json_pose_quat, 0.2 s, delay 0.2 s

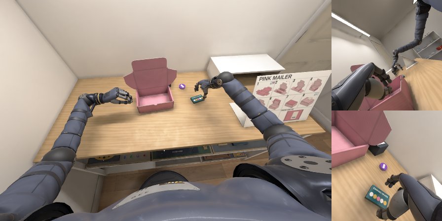R 596 -332 871, 0 0 -100, 98 21 0, 70, tips 15 4 124, 23 89 125, 6 90 126, -10 40 66, -21 39 60. L 570 122 920, 1 -79 -62, -1 62 -79, 5, tips 15 -36 125, 23 -57 125, 6 -57 126, -10 -40 66, -21 -39 60. Base. Head -10 55. Camera 122 -13 1412, 57 -10 -81, -18 -98 0
{"right": {"position": [0.596, -0.332, 0.871], "rotation": [0.001, 0.629, 0.777, 0.001], "gripper": 0.070, "thumb": [0.015, 0.004, 0.124], "index": [0.023, 0.089, 0.125], "middle": [0.006, 0.090, 0.126], "ring": [-0.010, 0.040, 0.066], "little": [-0.021, 0.039, 0.060]}, "left": {"position": [0.570, 0.122, 0.920], "rotation": [0.003, -0.008, 0.900, -0.436], "gripper": 0.005, "thumb": [0.015, -0.036, 0.125], "index": [0.023, -0.057, 0.125], "middle": [0.006, -0.057, 0.126], "ring": [-0.010, -0.040, 0.066], "little": [-0.021, -0.039, 0.060]}, "base": [0.000, 0.000, 0.000], "head": [-0.176, 0.951]}

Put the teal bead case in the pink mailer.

{"right": {"position": [0.604, -0.335, 0.839], "rotation": [0.001, 0.633, 0.774, 0.001]}, "left": {"thumb": [0.015, -0.037, 0.124], "index": [0.024, -0.057, 0.126], "middle": [0.006, -0.057, 0.125]}}
